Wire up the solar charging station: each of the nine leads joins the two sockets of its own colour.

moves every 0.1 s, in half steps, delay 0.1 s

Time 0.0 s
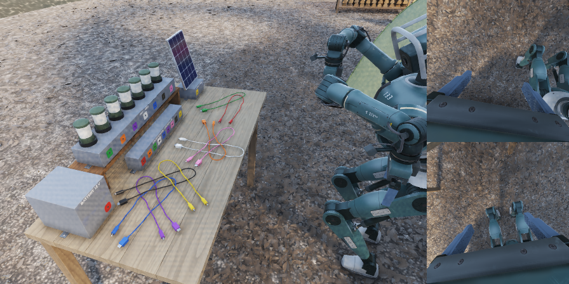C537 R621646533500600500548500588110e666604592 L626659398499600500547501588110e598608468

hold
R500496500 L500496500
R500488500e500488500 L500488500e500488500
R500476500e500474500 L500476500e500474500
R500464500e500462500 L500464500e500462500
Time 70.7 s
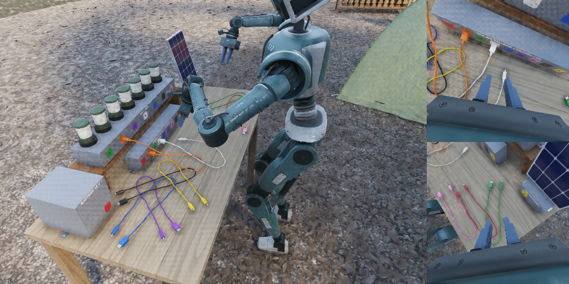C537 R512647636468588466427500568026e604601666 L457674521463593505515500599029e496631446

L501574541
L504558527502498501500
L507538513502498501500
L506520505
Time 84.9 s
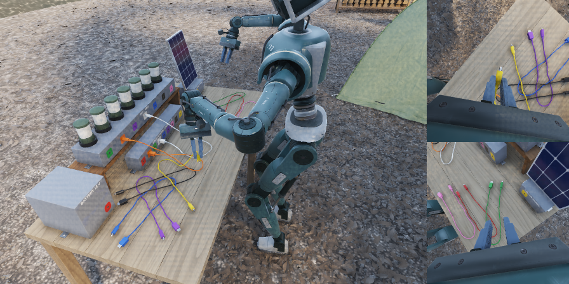C537 R512647636468588466427500568026e604601666 L480665458502593462400500495012e517618417

L483500621500560500500e423530571
L483500621500560500500e426516574
L483500621503558499500e430506579
L484502622503558499500e433490582
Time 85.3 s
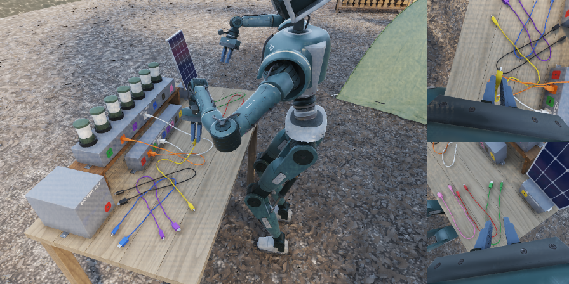C537 R512647636468588466427500568026e604601666 L477665483486592464407500538012e502622432

L484500622502560501500e436470582
L484500622500560500500e440460586
L484500622501560498500e447450585
L486500623503560499500e458458586
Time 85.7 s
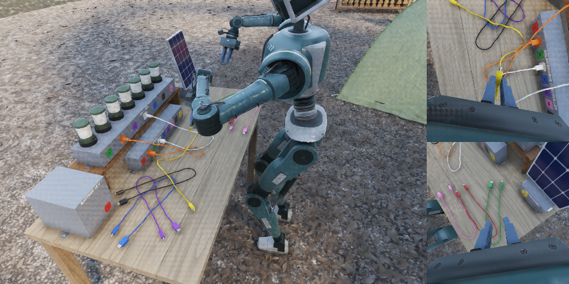C537 R512647636468588466427500568026e604601666 L473665508473592473431501573012e489615451

L486500623502558501500e468474585
L486500623502558501500e477490589
L488502624500560500500e483496586
L490506621501558498500e489500578
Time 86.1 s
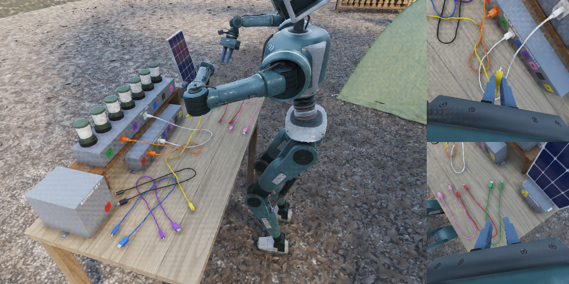C537 R512647636468588466427500568026e604601666 L470665534465593487468501595012e483611469

L489520613502554501500e496512574
L489538605502550501500e502528566
L492560590502544501500
L492576577503538499500
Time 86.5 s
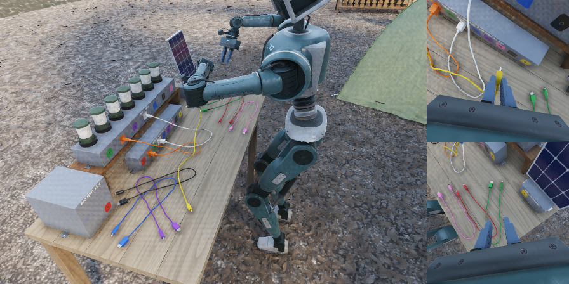C537 R512647636468588466427500568026e604601666 L467670557463593501505501600012e483615484

L490582558501532498500
L488580541500526500500
L486566527502518501500
L486550515502510501500
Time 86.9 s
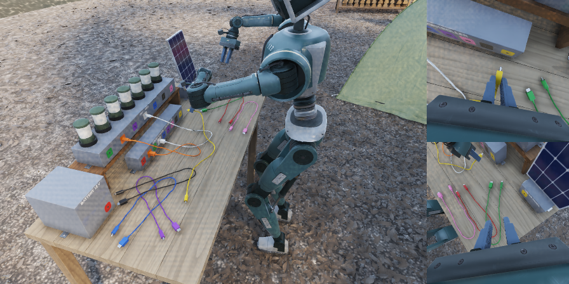C537 R512647636468588466427500568026e604601666 L465686569464593509527501596012e485623490

L484528510501506498500
L486514506
L487504504
L490502502
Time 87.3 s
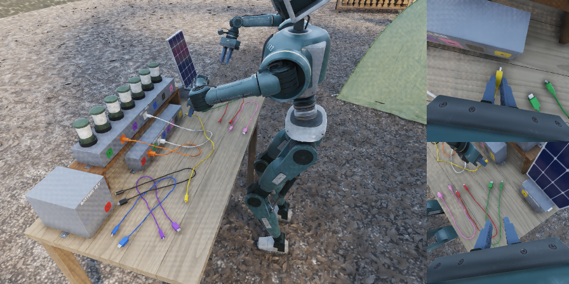C537 R512647636468588466427500568026e604601666 L462692571465593511531501595012e486625492

hold
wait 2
L500500500
L497500501
L493500501
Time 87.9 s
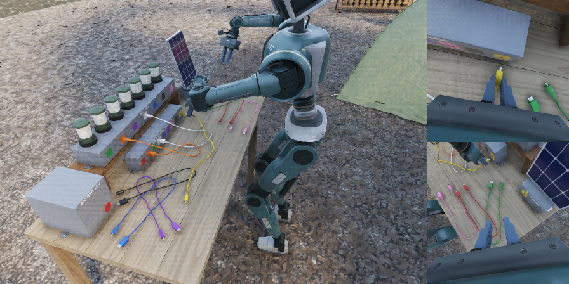C537 R512647636468588466427500568026e604601666 L461692571465593511531500595012e486625492

L487498503499498502500
L479498505
L476498508e500492509
L476500508e500492509
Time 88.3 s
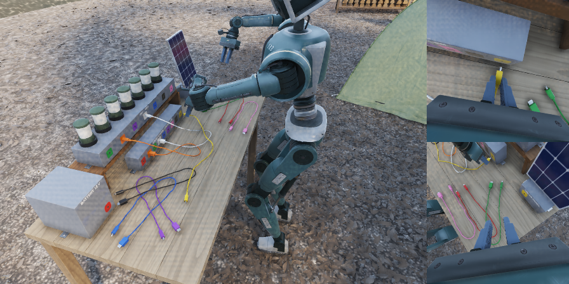C537 R512647636468588466427500568026e604601666 L458692572464593510530501595012e486624494

L477500506501500503500
L474500507
L468500510502500505500
L468500510504500506500
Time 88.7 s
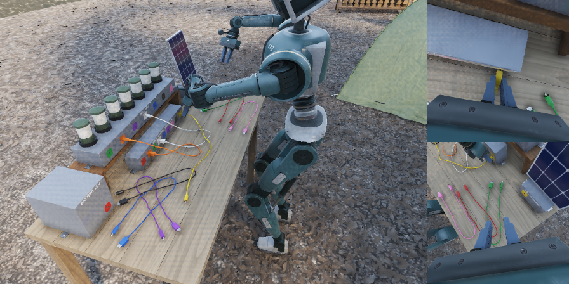C537 R513646636468588466427500568026e604601666 L454692573464593510530501595012e487624496

L468498510
hold
hold
L470498510504500509500
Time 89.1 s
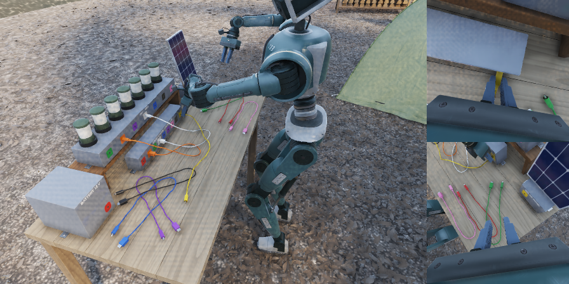C537 R513646636468588466427499568026e604601666 L453692573464593510530501595012e487624496

hold
L473498509
L478498507504500506500
L487498504
L496498503503500504500
L503498499502500501500
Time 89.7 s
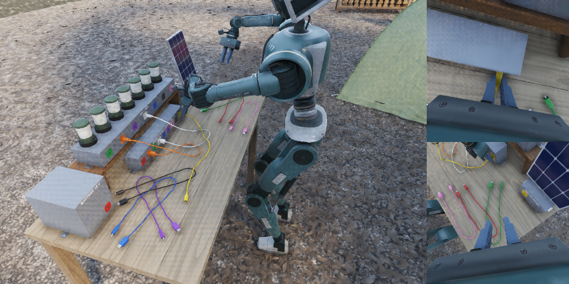C537 R512647636468588466427500568026e604601666 L453692573464593510530501595012e487624496

L504498500
hold
L504498500
hold
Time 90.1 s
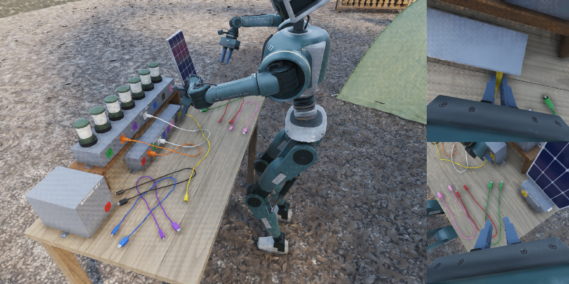C537 R512647636468588466427500568026e604601666 L453692573464593510530501595012e487624495

hold
L497498501
L492498503
L495500502
L497500501502500501513
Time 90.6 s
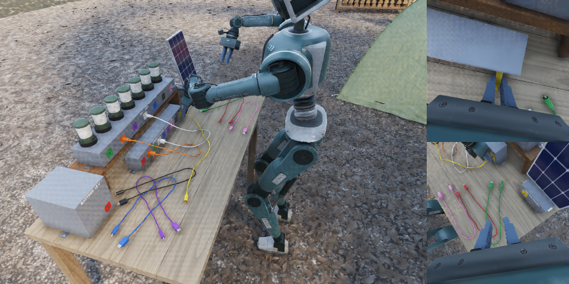C537 R513647636468588466427500568026e604601666 L453692573465593510530501595012e487624496

L500500500
hold
hold
L500500500
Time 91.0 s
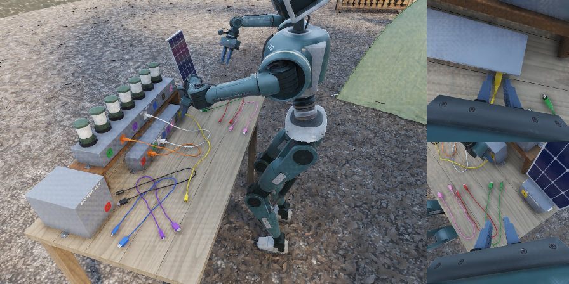C537 R512647636468588466427500568026e604601666 L453692573464593511530500595025e487625495

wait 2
R499502488500498500500 L503494499
R497504471500496500500 L508484497
R492506442501492498500 L515464492e490476488
R488508415501486498503e455492504 L523448487500502500500e490480488
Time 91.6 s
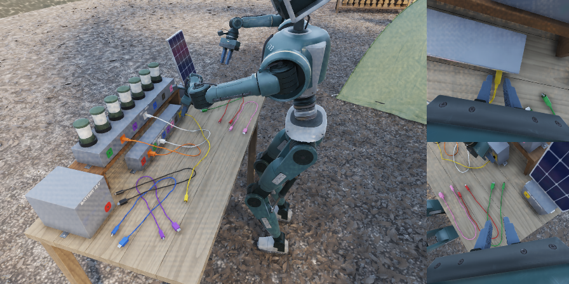C537 R512647630469588465425500566026e601601666 L455688572464593511530500595025e486622494

R486512392503482499500e436490503 L523430473499508502500e484462460
R485514380503482499500e421492500 L521420459499514502500e482454443
R486516374504480497500e406496495 L513412444499520502500e484448422
R484514373502480496500e395496486 L508416432502526501500e491454408
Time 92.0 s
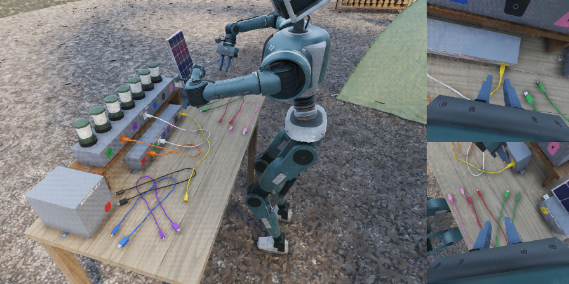C537 R508650606475589463417500555029e585600666 L459672565464592514539501592025e483614483

R484514373501480498500e387498476 L505430415502534501500
R483514375503480499500e386496468 L506448402501538503500
R483514375503480499500e382498455 L506462393501542503500
R483514375503480499500e380500441 L506472388501546503500
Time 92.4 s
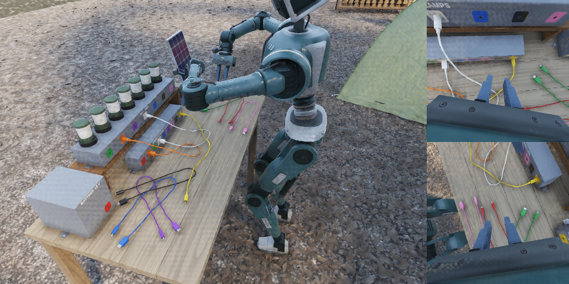C537 R505653580482591462409500543029e561599659 L461660546467591524561501579025e485607458

R483514375501480498500e385500430 L506478384502548501500
R483514375501480498500e391500419 L506478384504548502500
R483514375502480501500e397502407 L508478385504546502500
R483514375502480501500 L508476385503546504500
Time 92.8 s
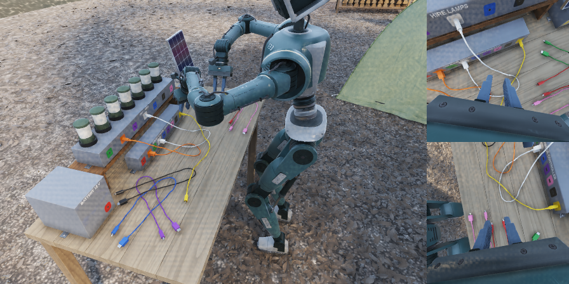C537 R501656553488591461404500529029e538599643 L463655522476590536584500554025e499604431

R483514375503480499500 L508476385502546501500
R483514375503478499500e428508387 L507474386502546501500e548494455
R482514374502478501500e439510383 L507472398502542501500
R483514376502480501500e449510380 L508472414504536502500
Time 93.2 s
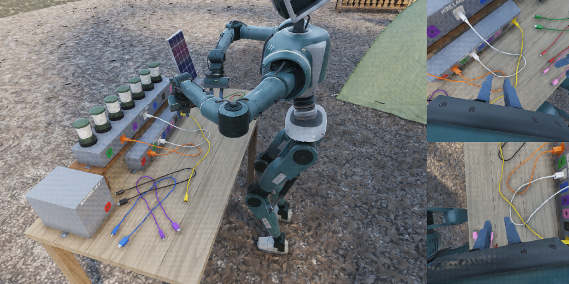C537 R497660527495592462401500514029e523601619 L464650499489589544597500525025e516602415

R484510386502482501500e464508387 L504476439504524502500
R488512401502484501500 L502488465500516500500
R490508432500490500500 L500494487
R494504459500494500500
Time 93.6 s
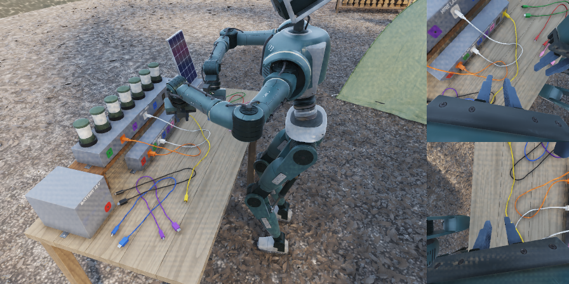C537 R495662506499593463400500503029e517603598 L465646490494588546599500512025e522602412

L500500500
R500500496
hold
hold
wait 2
